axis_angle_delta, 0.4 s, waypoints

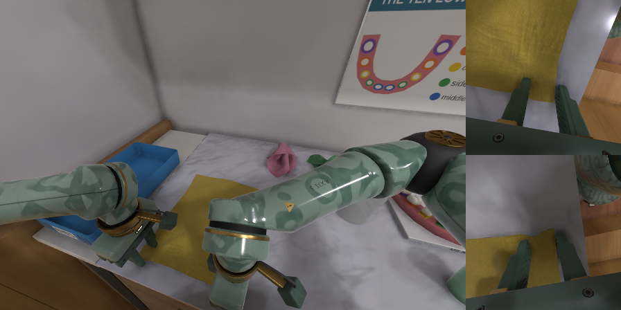R 352 1 13, 1 0 -100, -96 28 -1, 32. L 409 206 13, 1 0 -100, -96 27 -1, 32. Base. Head 2 36. Camera 233 3 417, 81 3 -59, 4 -100 0

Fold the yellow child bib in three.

right position: 0.0 -0.1 -0.3; rotation: -0.15 0.67 0.73 0.6; gripper: 2.5
left position: 0.1 0.0 -0.3; gripper: 2.6
base: 0.0 0.0 0.0
